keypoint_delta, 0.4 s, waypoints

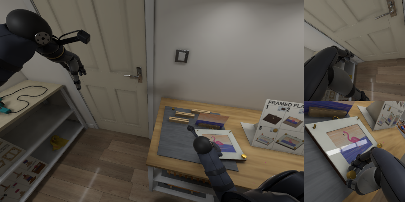R 300 639 277, 0 100 0, 93 0 36, 18, tips 15 29 124, 24 62 126, 5 61 126, -10 43 56, -22 42 51. L -295 245 412, 0 100 0, 29 0 -96, 96, tips 15 12 123, 21 -106 124, 4 -106 125, -13 -107 122, -28 -104 102. Base. Camera 686, 0 66 75, 100 0 0

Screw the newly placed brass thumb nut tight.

R500500500515500465484501534t500495500i500509500m501509499r500497505l500499503 L500500500 B500500500
